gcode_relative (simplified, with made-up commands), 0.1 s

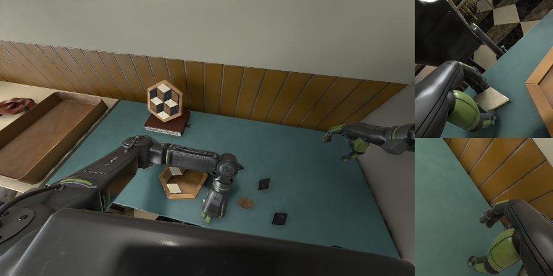R 396 -402 216, -1 0 -100, 94 35 -1, 61, tips 15 9 124, 24 84 126, 7 85 125, -10 40 66, -21 39 59. L 189 8 18, 0 0 -100, 97 -25 -1, 36, tips 15 -21 124, 24 -72 125, 6 -72 125, -10 -40 66, -21 -39 59. Base. Head 7 54. Camera 94 6 624, 58 7 -81, 12 -99 0

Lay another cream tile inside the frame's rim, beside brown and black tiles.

T2 G91 G1 X3.1 Y1.7 Z11.8 A0.0 B-0.2 C0.7 S20.1
T2 M100 (thumb) 0.0 -1.6 -0.7
T2 M100 (index) -0.4 0.9 -0.2
T2 M100 (middle) 0.0 1.0 -0.8
